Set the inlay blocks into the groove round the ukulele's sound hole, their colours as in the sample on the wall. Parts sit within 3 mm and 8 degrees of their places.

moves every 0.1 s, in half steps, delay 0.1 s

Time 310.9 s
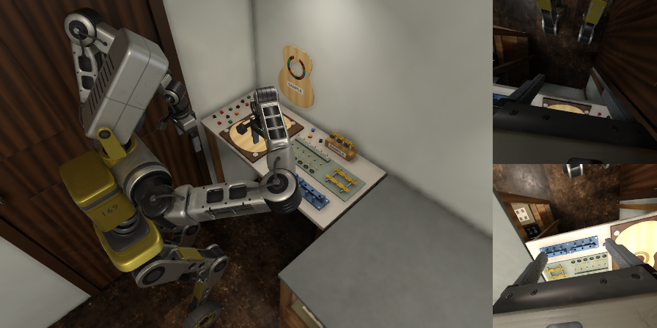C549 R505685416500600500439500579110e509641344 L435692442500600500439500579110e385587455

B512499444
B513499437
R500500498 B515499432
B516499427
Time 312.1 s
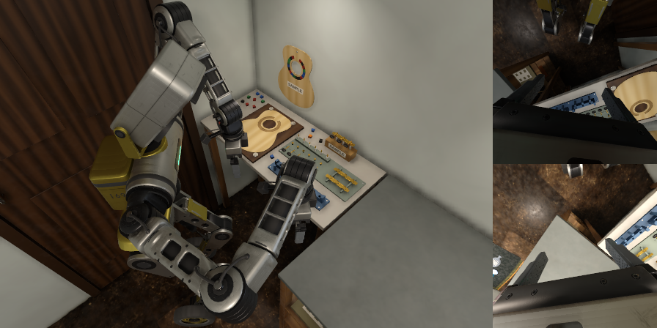C549 R519685346500600500501500600110e478641288 L480692411500600500501500600110e449587452

B516499431
B514499436
B512500443
B511500450
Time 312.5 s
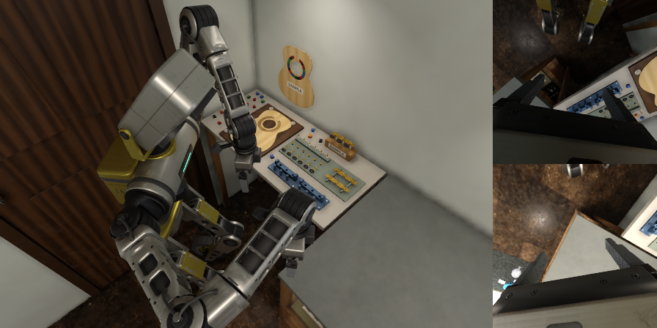C549 R514685326500600500520500598110e462641277 L488692397500600500520500598110e465587443

L500500502 B509500458
B508499467
R500500502 B506500477
B503500486
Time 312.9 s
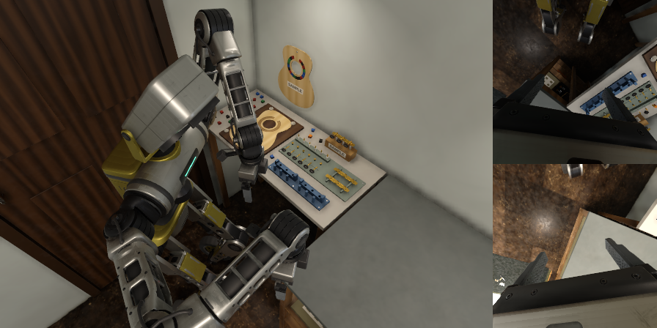C549 R510685316500600500530500595110e454641272 L492692389500600500530500595110e474587437

R502500502 L500500502
hold
hold
hold
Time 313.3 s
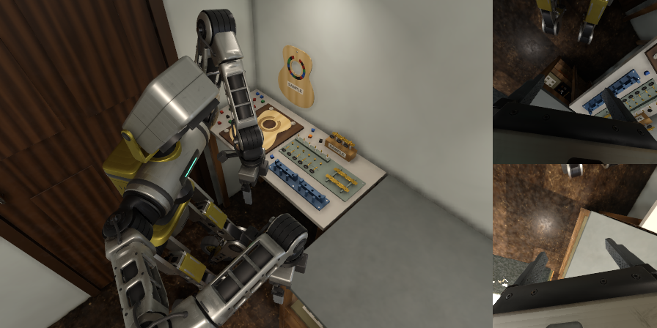C549 R510685315500600500531500595110e453641272 L492692388500600500531500595110e474587437

hold
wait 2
L498500498498500502500
L492502494498498504500
L488502492496496508500e522508511
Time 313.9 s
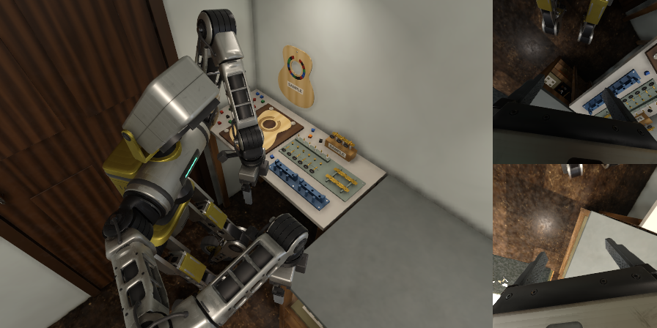C549 R510685315500600500531500595110e453641272 L491692388499600499531501595110e475587437

L484502488494494512500e534512519
L480500483492492514500e541516523
L476500481490490518500e545520525
L475498479489488520500e551526529
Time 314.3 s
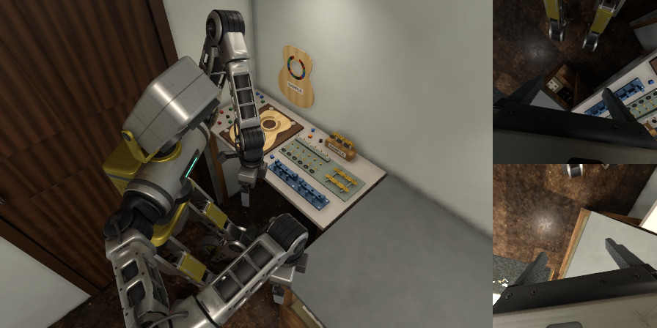C549 R510685315500600500531500595110e453641272 L488692385491599494526508596110e483590442

L473494477487486524500e557532533
L473492475485484526500e561540540
L475488475485480530500e563550544
L479484475485476532500e565558550
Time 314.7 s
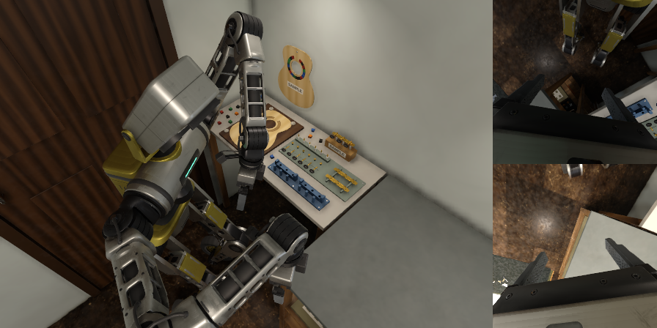C549 R510685315500600500531500595110e453641272 L482691380475595483512521597110e496599450

L485480478487472534500e563566554
L493478480487470536500e559576558
L500476482487466538500e550584563
L510474486489462540500e542590567
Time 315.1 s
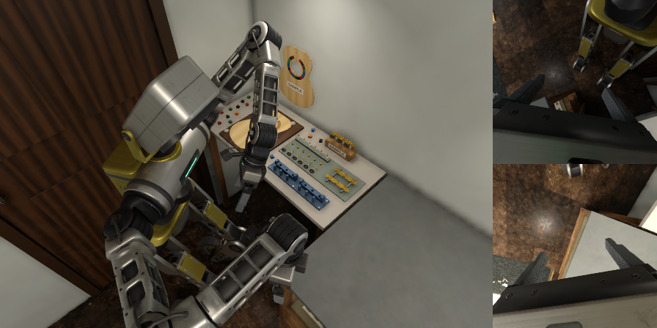C549 R510685315500600500531500595110e453641272 L479687375457584466485530594110e508614462

L522476493491458542500e532598571
L534482501493454544500e518600574
L544488509495452544500e502598576
L554494519499448544500e486594576
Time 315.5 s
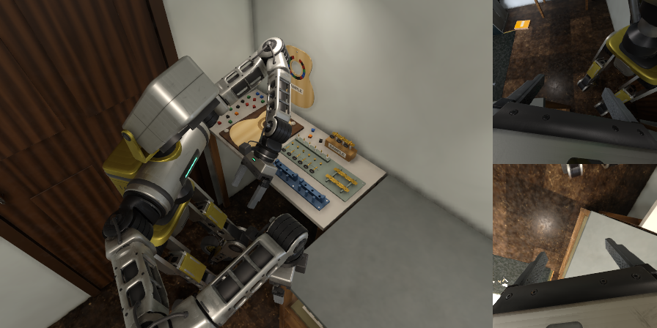C549 R510685315500600500531500595110e453641272 L485682374448566446447525581110e512635477

L561504530503446546500e472590575
L567514540505444548500e458584575
L569526552509442546500e444572573
L568536566515442546500e432558572
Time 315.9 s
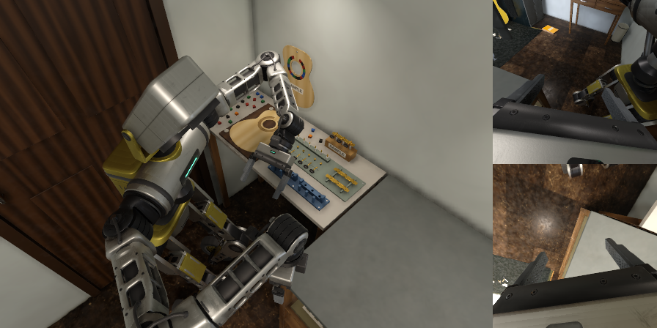C549 R510685315500600500531500595110e453641272 L498684381454550426415499552110e504653494

Re502504500 L566544578517440544500e422544566
L560552590521440545500e412528560
L551558599523442543500e411510552
L541558609525442543500e411498546
